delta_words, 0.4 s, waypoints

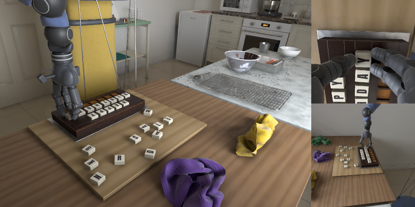R -278 405 698, 1 100 -1, -72 1 69, 24, tips 0 -23 177, 15 23 178, -15 23 178. Base. Camera 475, 2 46 89, 100 -4 0

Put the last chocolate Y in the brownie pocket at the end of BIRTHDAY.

R down 1 tipaway 0 open 4t500497500i500503500m500503500 B500500500
